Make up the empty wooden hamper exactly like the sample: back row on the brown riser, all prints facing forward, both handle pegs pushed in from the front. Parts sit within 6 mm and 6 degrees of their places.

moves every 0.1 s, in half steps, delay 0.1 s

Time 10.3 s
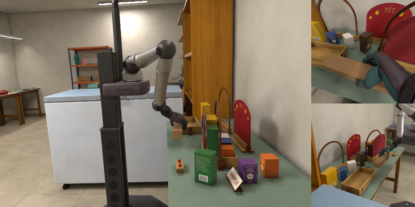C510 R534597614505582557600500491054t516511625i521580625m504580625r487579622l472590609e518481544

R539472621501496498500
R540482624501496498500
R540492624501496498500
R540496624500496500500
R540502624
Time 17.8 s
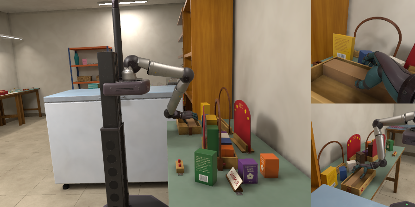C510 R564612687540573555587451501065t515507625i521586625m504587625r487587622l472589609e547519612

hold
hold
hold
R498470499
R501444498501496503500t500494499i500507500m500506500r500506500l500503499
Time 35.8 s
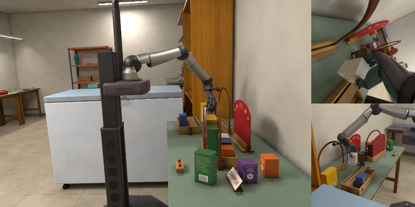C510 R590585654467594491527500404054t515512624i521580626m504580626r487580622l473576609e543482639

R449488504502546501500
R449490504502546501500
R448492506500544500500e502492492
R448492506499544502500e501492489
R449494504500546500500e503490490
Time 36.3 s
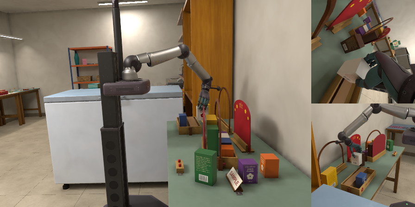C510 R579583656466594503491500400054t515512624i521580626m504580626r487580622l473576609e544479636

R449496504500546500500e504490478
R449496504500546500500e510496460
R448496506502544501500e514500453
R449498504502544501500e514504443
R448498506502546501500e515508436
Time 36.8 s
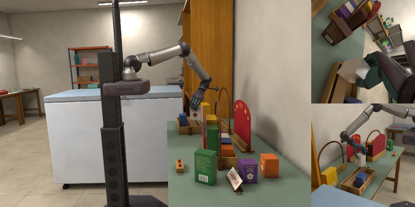C510 R568582658469594515457500410054t515512624i521580626m504580626r487580622l473576609e546477627

R448498506499546502500e513514426
R446496505499546502500e512516424
R446496507500544500500e509520420
R446496510502544501500t498508499e505514425
R446496510502546501500e502516426
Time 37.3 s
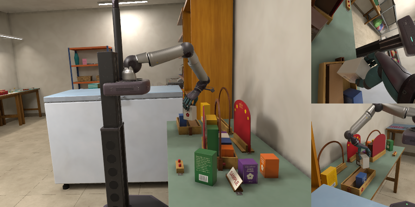C510 R557583661476594524428500431054t515512624i521580626m504580626r487580622l473576609e548480610

R446496512500546500500e501516434
R445498513500546500500e498522430
R447496519500544500500e496520438
R460498527502546501500t500507500i499497500e496526445
R476498535502546501500e498530459
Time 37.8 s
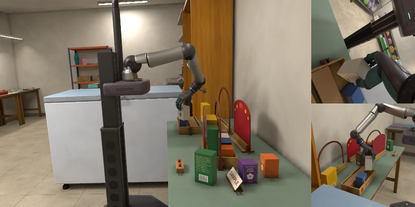C510 R545582665487594531408500461054t514511624i521580626m504580626r487580622l473576609e548484595

R502508538502546501500e499534471
R518518535502544501500t500508499e501550476
R524532525500540500500t500509499i500496499m501497499e500554478
R515540514500536500500t500510499e498542481
R506530505501524498500t499509499e499524488
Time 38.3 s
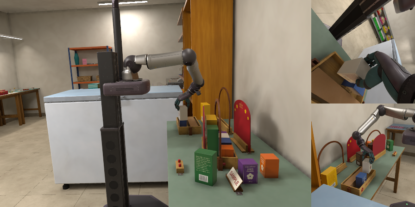C510 R547587673497594534400499494054t515512624i521580625m504580626r487580622l473576609e548494590

R500514500
hold
hold
R496498498
Rt500508500m500497500
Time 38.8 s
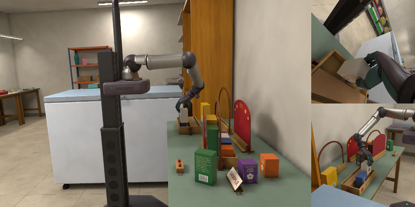C510 R548590673501594535400500502054t515512624i521580625m504580625r487580622l473576609e547495589

hold
hold
R497500510502498501500
R498504519502496501500
R496510518
R498514508
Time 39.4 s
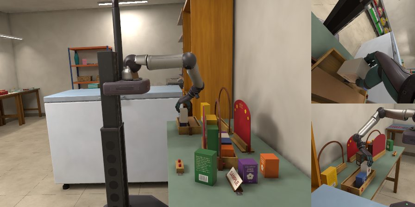C510 R548591676499594535400499500054t515511625i521580625m504580626r487580622l473576609e548497591

R498526499
R499540497
R496554498
R498560499
R496554498
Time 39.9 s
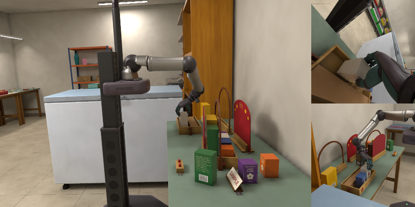C510 R548601676499594535400499500054t515512625i521580625m504580626r487580622l473576609e548504593

R497540496
R499522497
hold
hold
hold
Rt500504500i500498500m500498500
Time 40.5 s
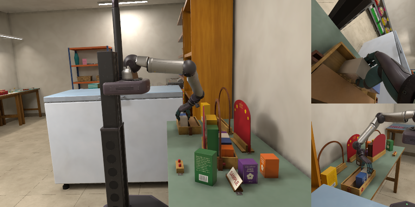C510 R548607676500594535400499500055t515510625i521581625m504581626r487580622l473576609e548507595

Rt500499500i500499500m500499500r500499500
Rt500498500i500502500m500502500r500502500l500502500
Rt500496500i500504500m500505500r500505500l500505500
Rt500493500i500508500m500509500r500509500l500512500
Rt500495500i500507500l500512499
Ri500504500m500504500l500508499
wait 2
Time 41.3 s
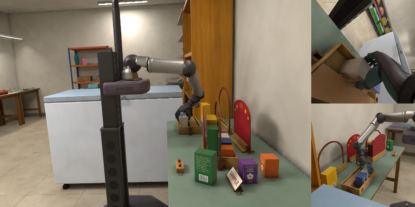C510 R548607676500594535400499500070t515504625i521589625m504589626r487589622l473591609e548508595

hold
R496470498
R497442496
R497418488500506500500
R496416471500514500500
R495436442500524500500
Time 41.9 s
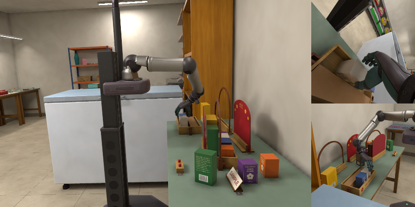C510 R548597675500594535400500502070t515504625i521589625m504589626r487589622l473591609e548499589

R494464415500530500500
R493486399500532500500
R493496399500530500500
R494500411500526500500
R493500426499520502500
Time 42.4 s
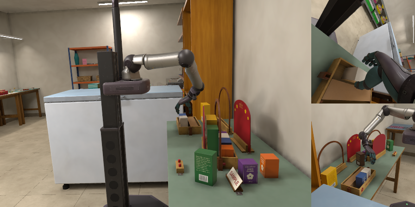C510 R547590656509594534403500525070t515504625i521589625m504589626r487589622l473591609e539492567

R496500454
R497500479500504500500
R498500495
hold
hold
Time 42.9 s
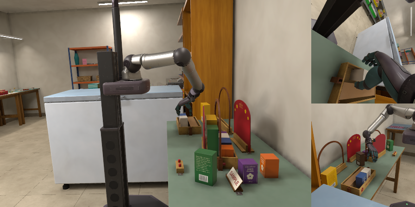C510 R547590648511594533405500531070t515504625i521589625m504589626r487589622l473591609e536491562

B500497500
B498489500
B497478500
B495466500
B493456500
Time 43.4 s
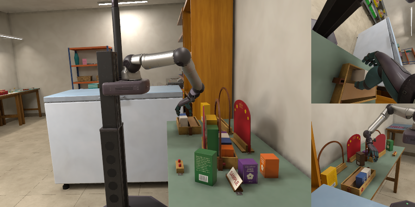C510 R546590642511594533405500531070t515504625i521589625m504589626r487589622l473591609e534491553

B492448500
B491442500
B491438500
B491436500
B491437500
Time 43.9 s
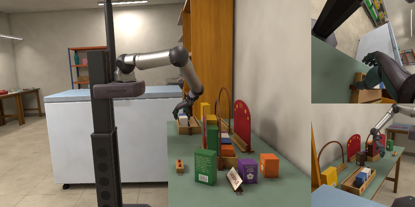C510 R539590612511594533405500531070t515504625i521589625m504589626r487589622l473591609e527491521

B491439500
B492444500
B493450500
B494459500
B495468500
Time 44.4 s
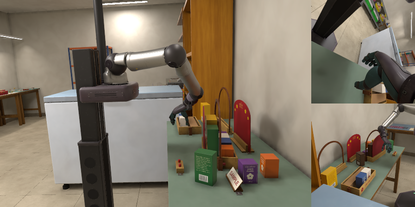C510 R532590581511594534405500531070t515504625i521589625m504589626r487589622l473591609e520491493

B497479500
B498491500
hold
hold
hold
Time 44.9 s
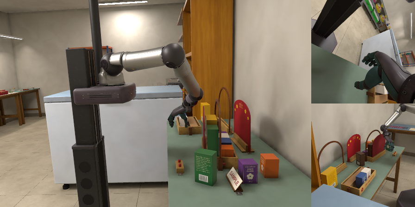C510 R530590574511594533405500531070t515504625i521589625m504589626r487589622l473591609e519491487

hold
hold
hold
hold
R498484490502488496500t500496500i500504500m500504499r500504500l500504499
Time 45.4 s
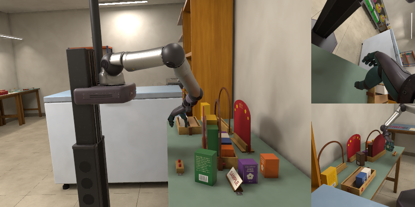C510 R530590574511594533405500531070t515504625i521589625m504589626r487589622l473591609e519491487

R496470480503476495500t500494500i500506500m500506499r500506500l499506498
R496456471503466490500
R497452470502460487500
R497450470502458486500l500501500
R497452470501456485500
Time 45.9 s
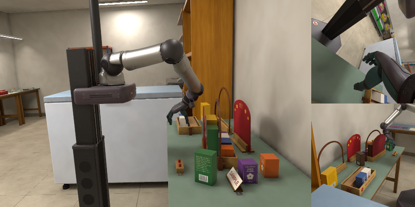C510 R530583569509592537401506510082t515498625i521595625m504595625r487595622l472597606e517484486

R497454470501458485500
R497458470500458482500
R498460472498460481500
R498462472494460480500
R500462471494460480500
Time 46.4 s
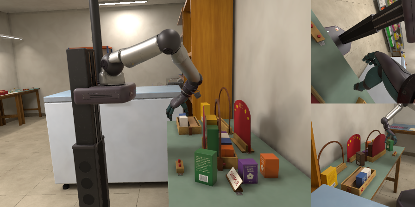C510 R530573562509591540405519477082t515498625i521595625m504595625r487595622l472595607e514474485

R500464471493460477500
R501466470492462476500
R501466470489462477500
R503468470488464479500
R505470471486464478500
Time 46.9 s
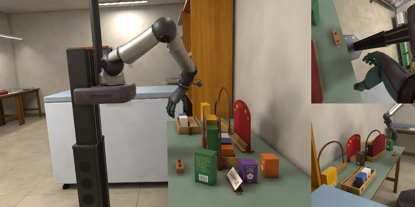C510 R531565556513592537421532448082t515498625i521595625m504595625r487595622l472595607e510462486

R505474471484464477500
R506474469483464476500
R506476469479466479500
R508476469478466481500
R510478469476466486500
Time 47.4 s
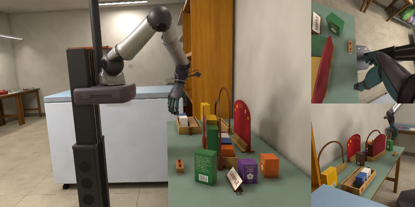C510 R533559548520594529445535424082t515498625i521595625m504595625r487595622l472595607e506451491

R513480468474466490500
R514482467472466493500
R516484468471464495500
R516484468471464495500
R516486468472464498500
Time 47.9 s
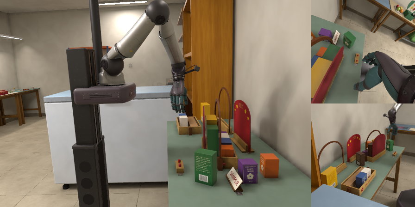C510 R536555541520597515471521406082t515498625i521595625m504595625r487595622l472595607e506445497

R516488466472466498500
R518492467471466500500e508496520
R518492467471464500500e509498518
R517494468471464500500e507498517
R517496468471464500500
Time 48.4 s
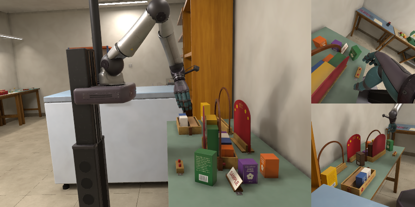C510 R541553533519598499499499400082t515498625i521595625m504595625r487595622l472595607e507443501

R519498469473464500500
R520498467472464502500
R519498469472464502500
R519500469472464502500
R519502469474464503500
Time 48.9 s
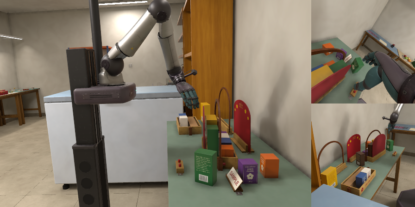C510 R546553525520597483528478407082t515498625i521595625m504595625r487595622l472595607e508443505

R520504467473464505500
R520504467475464506500
R521506470474464508500
R521506470476464508500
R521508470476462508500e503506495
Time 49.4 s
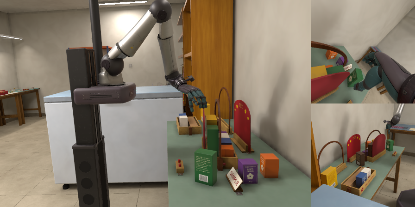C510 R551554518522593470554463425082t515498625i521595625m504595625r487595622l472595607e509443507

R521508470478462509500
R519510469478462509500
R519512469478462509500
R521514470480462510500
R521514470481462513500
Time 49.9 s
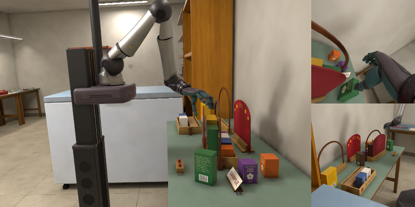C510 R557556510525588460576456452082t515498625i521595625m504595625r487595622l472595607e508443505

R523514471482460514500
R522516473482460514500
R522518473484460515500
R520518472485460513500e488502474
R520518472485460513500e487504472
